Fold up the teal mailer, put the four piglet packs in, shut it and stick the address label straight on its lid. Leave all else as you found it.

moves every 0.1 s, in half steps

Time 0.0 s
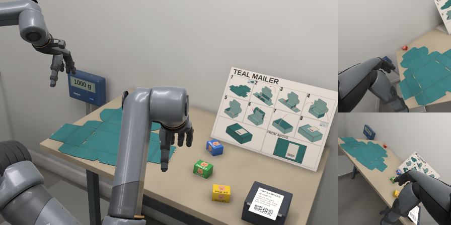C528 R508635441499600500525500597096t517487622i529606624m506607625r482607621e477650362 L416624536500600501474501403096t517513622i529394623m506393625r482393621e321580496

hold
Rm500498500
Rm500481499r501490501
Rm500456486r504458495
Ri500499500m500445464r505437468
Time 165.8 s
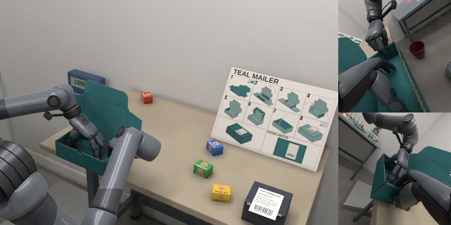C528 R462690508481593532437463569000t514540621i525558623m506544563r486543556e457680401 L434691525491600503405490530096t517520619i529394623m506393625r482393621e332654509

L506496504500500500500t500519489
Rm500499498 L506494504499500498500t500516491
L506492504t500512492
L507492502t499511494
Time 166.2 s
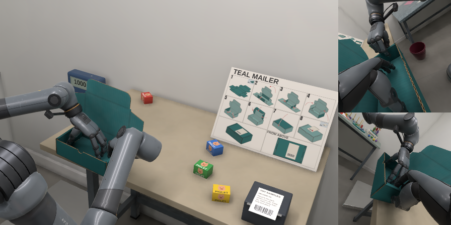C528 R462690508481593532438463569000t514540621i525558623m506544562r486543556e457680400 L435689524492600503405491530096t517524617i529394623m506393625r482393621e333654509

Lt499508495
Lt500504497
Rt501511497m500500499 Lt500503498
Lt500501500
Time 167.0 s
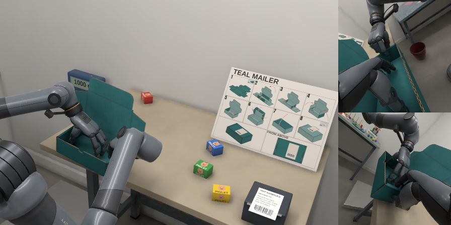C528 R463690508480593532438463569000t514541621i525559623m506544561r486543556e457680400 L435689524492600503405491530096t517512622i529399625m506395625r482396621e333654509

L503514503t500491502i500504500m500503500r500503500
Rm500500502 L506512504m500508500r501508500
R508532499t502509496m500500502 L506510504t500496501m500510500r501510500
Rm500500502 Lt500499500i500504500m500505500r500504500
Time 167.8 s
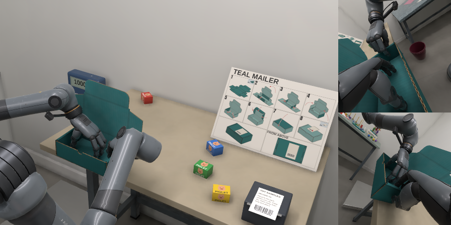C528 R462690508481593533438463569000t513542621i525559623m506545563r486543556e457680400 L435691524492600503405491530081t517504624i528407625m506406625r483406621e333654509

Ri499481490 Lt500497500i500501500m500501500
Lt500499499i500498500
hold
Rm500500503 Lt500496501i500503500m500502500
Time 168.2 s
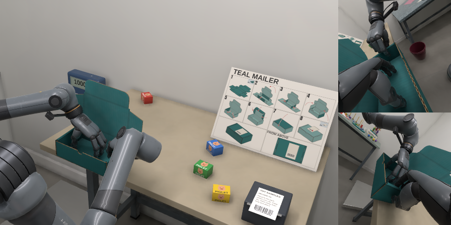C528 R463690508481593533438463569000t513542621i525559623m506545563r486543556e457680400 L436691524492600503405491530075t517499624i528408625m506408625r483406621e333654509

Ri498480490 Lt501483501i499511500m500506499
Ri498480491 Lt500501500i500499500m500499500
Rt503507498
L508506504
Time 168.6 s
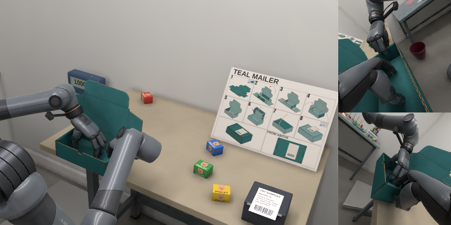C528 R463690508481592533438463569000t513542621i525559623m506545563r486543556e457680400 L436691524492600503405491530070t517495625i528410625m506408625r483406621e333654509

L510506503t500504499
Ri498479490
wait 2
Rt503506497
Lt500501500i500498500m500502499r500501500
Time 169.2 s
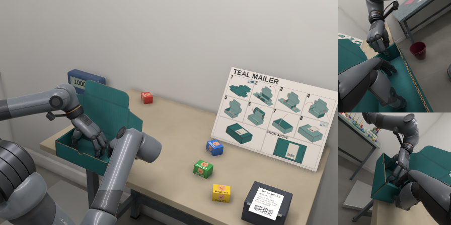C528 R463690508481593533438463569000t514541621i525559623m506545563r486543556e457680400 L436691524492600503405491530075t517499624i528408625m506407625r483406621e334654509

Ri498478490 Lt500504500i501495500m500517495r501509500
Rt503506498 Lt500509499i501491499m500536480r503533489
Lt500511499i501490499m500543459r504549466
Lt500509499i501492499m500529458r503540451
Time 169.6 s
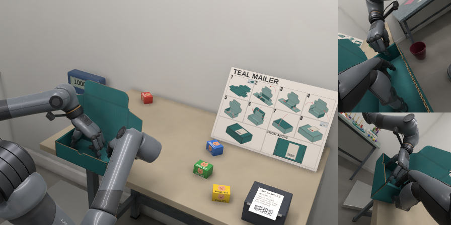C528 R462690508481592533438463569000t514541621i525559623m506545563r486543556e457680400 L436691524492600503405491530070t517510623i529396624m506451593r487451599e334654509

Lt500505499r501519462
hold
Lm500501497r500501493
Lt500498500i499504501r500500495
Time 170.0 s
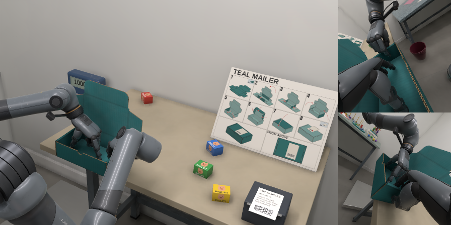C528 R462690508481592533438463569000t514541621i525559623m506545563r486543556e457680400 L436691524492600503405491530071t517513622i529395624m506456576r487460570e334654509

Rt504506499 L502484506499498498500t500493502i499511502r500499497
R506528500m500500503 L500456506499496498500t500488502i498515501
R505528502i498478490 L498438507499494498500t500487501i499512500
R503526503 L497434510497494497500i499510499
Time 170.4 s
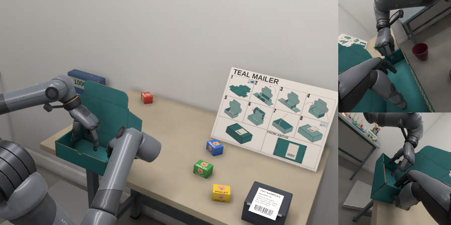C528 R462690508481593532438463569000t514540622i525558623m506545563r486543556e457680400 L435681525494600502404494527049t517499625i527411625m506456575r487460567e333652510

R504524501 L486448514497492497500i499511500
L470462522499492496500t500495499i499512500
L453480528499490496500t500490500i499507500
L442496529497490497500t500489500i500505500
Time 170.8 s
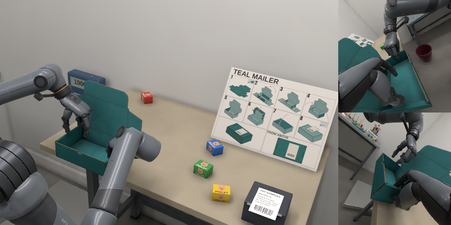C528 R462690508481593532438463569000t514540622i525558623m506545564r486543556e457680400 L429673528497600501402497522037t517493624i526423625m506456575r487460567e326650511

Rt504507497 L441506532497490497500t500490500i500503500
L443508531499490496500t500497500i500501500
Ri499480490 L461506522499494496500t500492499i499512498m500500498r500500498
Rt504508497 L485504512t500500499i500501500m500500499r500500499
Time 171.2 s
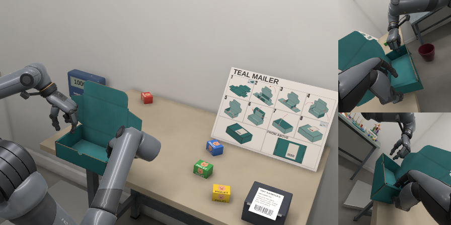C528 R462690508481593532438464570000t514539621i524557623m506545564r486543556e457680400 L416674534501600500401501515022t517482623i526431624m506456574r487459566e314651508

Rt504509497i499481490 Lt500498500i500501500
Rm500500501 Li501495501m500500501r500500501
Ri499482490
Rt504510497i499482491 Lt500499500
hold
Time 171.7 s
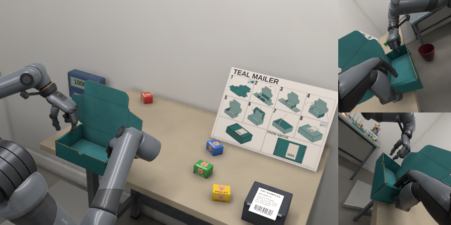C528 R462690508481593532438464570000t514539621i524557622m506545564r486543556e457680400 L416674534500600500401500515024t517482624i526427625m506456575r487460567e314651508

Ri499483491 L503502501
Rt504511497
Ri499483492
Rm500499501
hold
Rt504511496 L503508503t500496500i500504500
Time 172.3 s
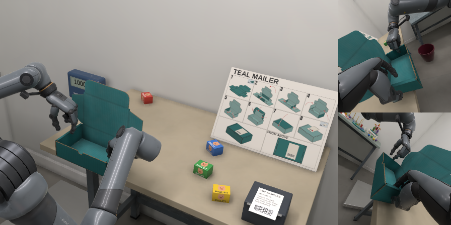C528 R462690508481593532438464570000t514540621i525558622m506545564r486543556e457680400 L416674534500600500401500515024t517482624i526426625m506456575r487460567e314651508

Ri498484492 L503526503t500494499i499506499
L503542501t500499500i500501500
Ri499484493 L503546501t500496500i500504500
Rt505512496 L503540503i500504500
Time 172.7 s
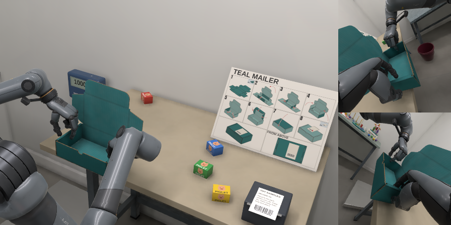C528 R462690508481593532438464570000t514540621i525558622m506545564r486543556e457680400 L416681534500600500401500515018t517478623i526430625m506456575r487460567e313654507

L503526503t500496500
L503512503499498498500t500496500i500505500
L503508503t500496500
Ri499484493m500499500 L503508503t500496500i500504500
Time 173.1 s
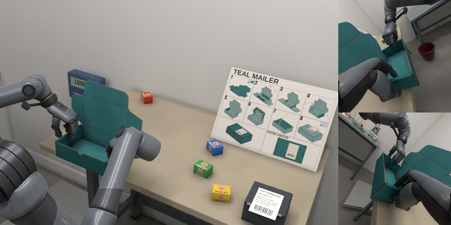C528 R462690508481593531438464570000t514540621i525558623m506545564r486543556e457680400 L416684534501600500401501514010t517473623i525436625m506456575r487460567e313655505

L503508501499500498500t500496500i500505500
Ri499485493 L503508501t500496500i500505500
Lt500496500i500505500
Rt505513495 L503508503499502498500t500496500i500505500
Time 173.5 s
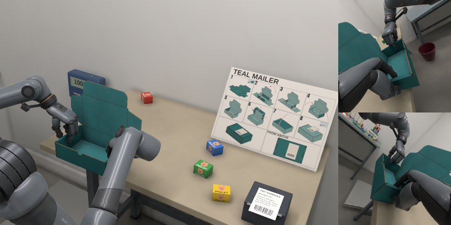C528 R462690508482593531438464569000t514540621i525558623m506545564r486543556e457680401 L416685534503600500401503514003t517468623i525442625m506456575r487460567e312656505

Rm500498499 L503508503t500496500i500501500
Ri499485494 L501508504499500498500t500496500
Lt500498499i500505498
L503506503499500496500t501484494i498520492m500500498r500500498
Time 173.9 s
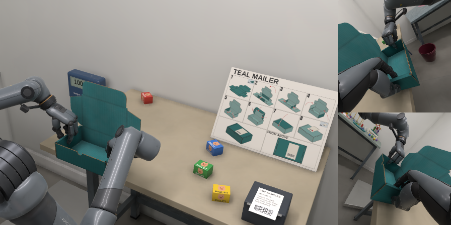C528 R462690508482593531437464569000t514540621i525558623m506545565r486543556e457680401 L416686534504600499401504515000t517465624i524443625m506456575r487460567e312656504

Ri499486494m500498498 L503508503499500492500t503471487i497532483m500500497r500500497
L499508503498500488500t505464481i497536477m500500497
Rt505514495 L499506504496500484500m500500497r500500497
Rm500498497 L499508504496500482500t507465482m500500497r500500497
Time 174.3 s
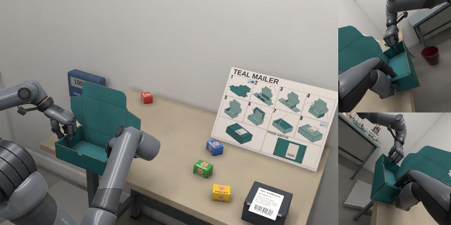C528 R462690508482593531437464569000t514540621i525558623m506545565r486543556e457680401 L416686534512599498402512515000t515463622i524446624m506456572r487459564e309658501

L501508502498500482500m500500497r500500497
L501506502498500482500m500500497r500500497
Ri499487494 L501506502496500482500
L503508501496502484500i497536476m500500497r500499497
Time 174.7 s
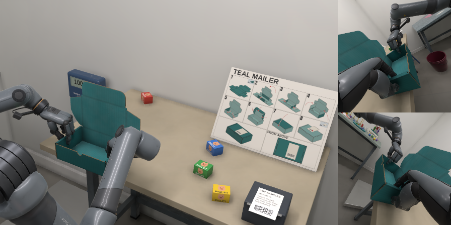C528 R462690508482593531437465569000t514540621i525558623m506545564r486543556e458680401 L415687534527596496405527513000t515462622i524445625m506456568r487459560e305661497

hold
Lt508467483m500500497r500499498
hold
Rm500497497
Rt506515495 L504506501t508470485i497533479m500499499r500499499
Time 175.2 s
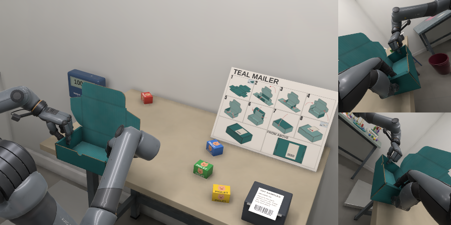C528 R462690508482593531437465569000t514540621i525558623m506545564r486543556e458680401 L415687534530595496406530514000t515462622i524445625m506456564r487458557e304662496

Ri499488495 L504514501t508474488i498530483
L503522501499500498500t507477490i498527485
L503530501t506480492i498525487
Rt506515494m500498496 L503538503t506482493i498524488
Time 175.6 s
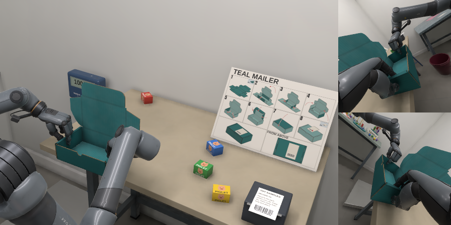C528 R462690508482593531437465569000t514540622i525558623m506545564r486543556e458680401 L415688534532595496406532513000t516461622i524444625m506455563r486457556e304663495

Ri499488494 L503546503t503483494i498523489
L503548503t503484494i498523489
Li498522490
R507524502495498504500t505511495i499490495m500499497 L501542504t503490497i499515494
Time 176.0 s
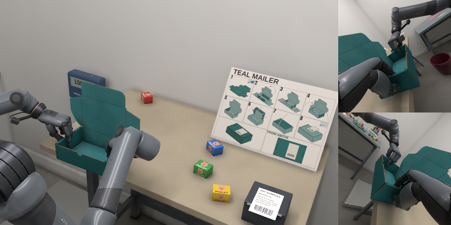C528 R462690508482593531437465569000t514541621i525559623m506545563r486543556e458680401 L415689534533594497407533514000t515461621i524444625m506454563r486457556e304663494

R506522504491494503500 L501536504t501498499i500504499
R506518504487490505500t505510495i499491495 L503528503496500506500t500501500i500499500
R506514506487490505500i499491496 L503522503t500501500i500499500
R512512509487490505500t505509496i499493497 L508516505t501500500
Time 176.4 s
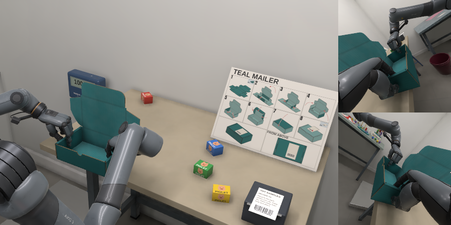C528 R462689508479594525433467567000t514540621i525559622m506545562r486543556e460678404 L415689534532595497406532514000t514463622i524442626m506455563r486457556e304663495

R527514516491496503500t505509496 L523516515t501500500i500499500
R544514522t505506497i500496498m500499499 L541516526497502503500t501503500i500497500
R556514525t505497499i500501499m500498505r500498504 L551516530t501511501i501490500m500501505r500501504
R561514527496504501500t505492501i500503500m500498506r500499505 L556516533499502503500t502514501i501491499m500501506r500503506
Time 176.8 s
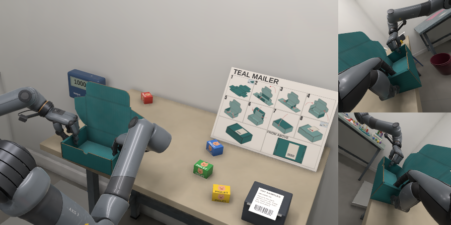C528 R466689511477595522432468566000t516540620i525560622m506544561r486543557e465674410 L420689537532595496406532514002t515466622i525440626m506455563r486457556e311663499

R563514528t504488503i501504501m500499512r500499505 L559516534t502512501m500501511r500502508
R561514529496504499500t499489503i501504501m500500511r500499506 L558516532499502503500t501504501
R561514529t496492502i500504501m500501509 L559518534t500499500i500499500m500500509r500500504
R560514530497504499500i500502501m500502507r500499504 L561520533497502503500t500497500m500500511
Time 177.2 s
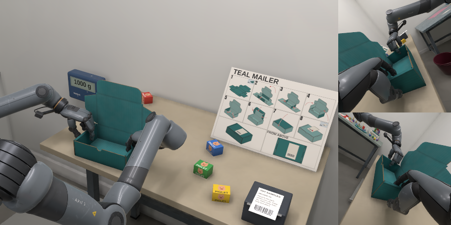C528 R480690518478595522433468568013t519527623i526570624m506542574r487540565e470668417 L434688545532595496407532516017t517478623i525432625m506457569r487460565e324660504

R560514530m500502505 L561520533497502503500m500499512
R560512530m500502504 L560522531499502503500m500498511r500500501
R560512530496502501500m500501504 L560524531499502503500m500497511
R558512530498504501500t500502500i500497499m500501499 L560524531t500501500i500499500m500496511
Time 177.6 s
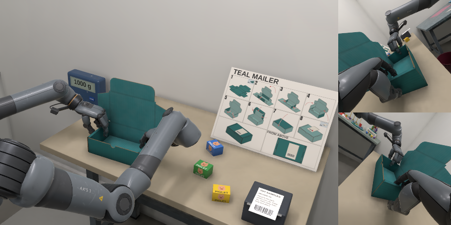C528 R490690522478595523434468568016t517525623i526573625m506543577r487540567e474660425 L444688550532595496407532517014t517476623i525432625m506458572r487460566e338656507

R558512530497504499500t501506499i500493499m500500497r500500499 L560524531497504503500m500495511
R553512528t501511498i499488498m500500496r500500497 L555524529m500495511
R544512522497502499500t501511497i499487497m500500497 L547524524
R531512516t499493501i500500501m500501501r500500501 L534526518
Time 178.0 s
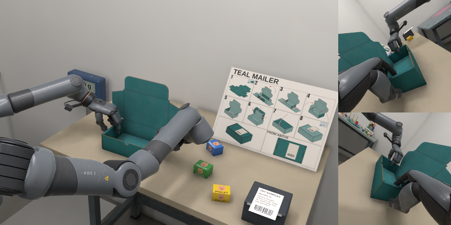C528 R502690528478595523436468570004t518534621i525567624m506542572r487540564e477648434 L456688557532595494407532518017t517477623i526431625m506456577r487460567e353648509

Rt499489502i500503501 L518526508m500497507
R508514505 Lm500497507
Ri500502500m500501503 Lm500497506
Ri500500499m500502503
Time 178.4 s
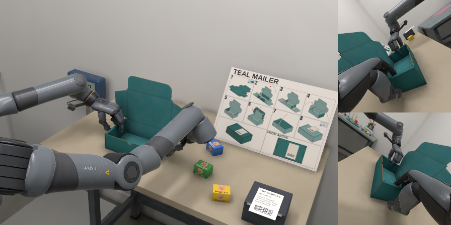C528 R503690529478595523436468570016t517524623i526570625m506543574r487540566e477646436 L458688558532595495407532518017t517477623i526431625m506455578r487460567e356646509

Ri500499500m500502503
R502504506t500499500i500500499 L505516502t500501500i500499500m500498505
R503486508i500499500m500501503 L505500502
R503460508t500495500i500505500 L504474501t500506500i500494500m500499504
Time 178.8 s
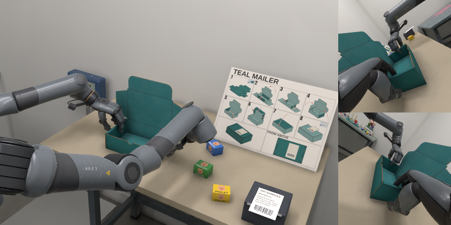C528 R504689529478595523436469570017t516523623i526570625m506545576r487540566e478646436 L458687558531595494407532518019t517477623i526430625m506454580r487460567e356646509

R501432504t500493500i500506500m500499500 L502442499t500506500i500494500m500500502
R496418489497504497500t500495500m500499498 L485422501501498502500m500502496
R490416467492512495500t501492500i501507500 L460428506501492502500t500508500i501493500m500502494
R487428445486522490500t500488500i501511500 L433450514499486504500t500508500i501492500m500502494e425506516
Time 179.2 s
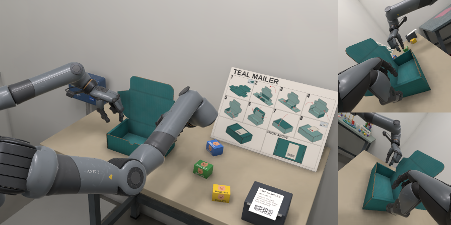C528 R504673527481596520438472574027t517516623i526577625m506544575r487540566e480648431 L455674559530595495406530516028t517484623i526423625m506455578r487460567e350645512

R484438427480530486500t500487500i501512500 L411472519498482507500
R484454431483528487500 L399484521498480507500
R489476464491516493500 L397486520498480507500
L397486522498480507500
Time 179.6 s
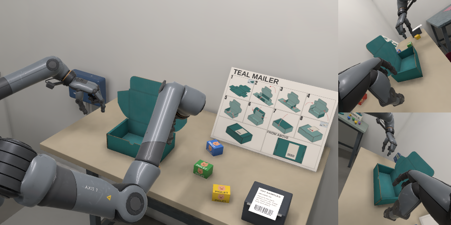C528 R502663513493599512452486586046t517504624i527588625m506544575r487540566e481656418 L433668563526597499403526501037t517490623i527417625m506456575r487460567e330647513

L400490523498480507500
L397490522499478509500
L397486520499480509500
L397484520500480506500
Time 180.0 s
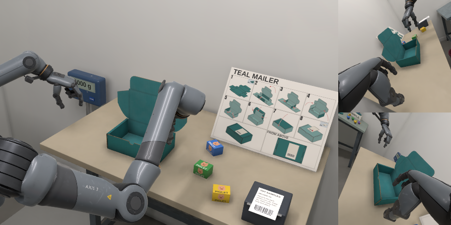C528 R502663514493599511451487586046t516503623i527588625m506544575r487540566e481656418 L411665568520598502403520486037t517490623i527417625m506456575r487460567e312647510

R499500498 L399486521498480507500
L400488523499478509500
L398486524499478509500
L417488517498484507500
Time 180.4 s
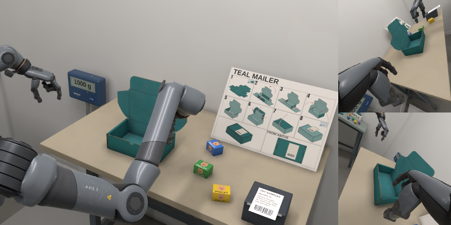C528 R502663514493599511451486586046t516503623i527588625m506544575r487540566e481656418 L388662574515599504406515470037t517490623i527417625m506456575r487460567e298645505

L458494507499492503500
hold
hold
hold
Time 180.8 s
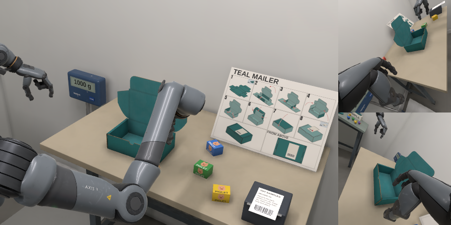C528 R502663514493599512451486586046t516503623i527588625m506544575r487540566e481656418 L383661574514599504407514466037t517490623i527417625m506456575r487460567e295644504

hold
hold
R499498498 L497500499
R499496496 L497498499
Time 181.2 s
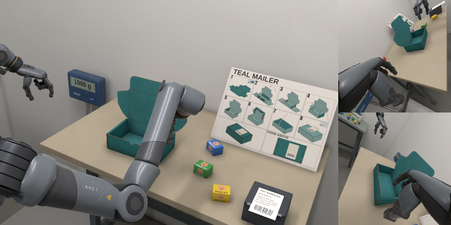C528 R502663514493599512451486586046t516503623i527588625m506544575r487540566e481656418 L383662574513599504407514466037t517490623i527417625m506456575r487460567e295644504

R498496494 L497498499
hold
hold
hold
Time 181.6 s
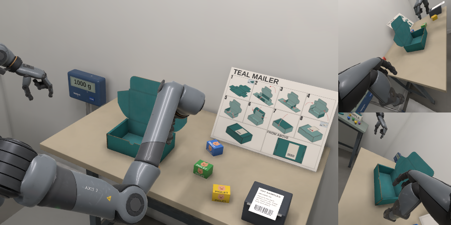C528 R501663513493599512452486586046t516503623i527588625m506544575r487540566e481656418 L382661574513599504407514466037t517490623i527417625m506456575r487460567e294644504

B501500499
B508500492
B520500480
R505502502 L505502502 B534499465
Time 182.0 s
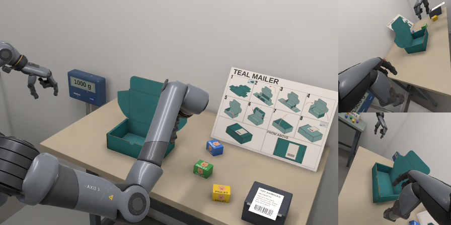C528 R507662513494599512454486588046t516503623i527588625m506544575r487540566e484656419 L390660578514599504406515469037t517490623i527417625m506456575r487460567e298644509

R510508505499500503500 B546498452
L510506505 B554497445
L507502502 B557497444
B555497446
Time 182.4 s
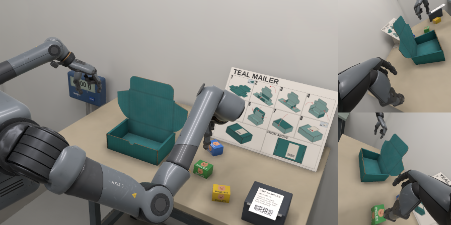C528 R534663510494599512467486594046t516503623i527588625m506544575r487540566e497656419 L427661591514599502402514483037t517490623i527417625m506456575r487460567e328644537

B549497453
B540498463
B527499476
B512499490
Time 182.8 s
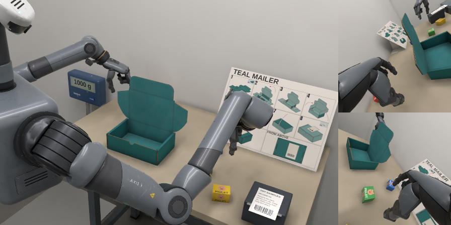C528 R556663504495599513479486597046t516503623i527588625m506544575r487540566e508656419 L461662598513599500401513495037t517490623i527417625m506456575r487460567e354643556

R491492499 L489496498
hold
R496496499
hold
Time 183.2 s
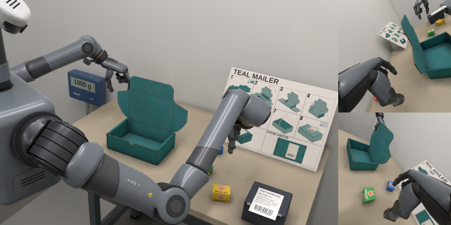C528 R554662504496599513479486597046t516503623i527588625m506544575r487540566e508656419 L458661598514599500401514495037t517490623i527417625m506456575r487460567e354643556

hold
hold
hold
hold
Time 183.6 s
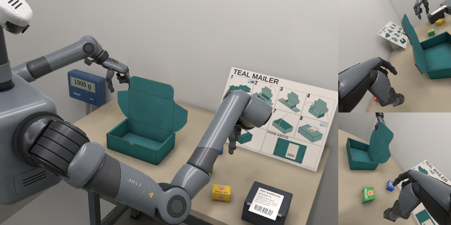C528 R555662504496599513479486597046t516503623i527588625m506544575r487540566e508656419 L459661598514599500401514495037t517490623i527417625m506456575r487460567e354644556

hold
R500508540498498490500i500501500 L520506537510488505500 B500500500
R497516580500494481500 L539512573520478510500
R495518599500492477500 L546516587526474512500
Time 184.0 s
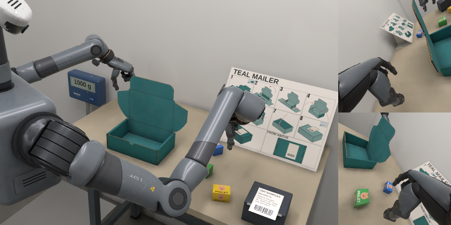C528 R555664515504599513475489596047t516503623i527589625m506544575r487540566e508655424 L464663608509599511402510486037t517490623i527417625m506456575r487460567e359642558

R497520599500494477500 L546518587526472512500
R495520593500494477500 L546514586526472512500
R495522591500494477500 L546512586527472511500
R496532589500494477500 L546516586527472511500
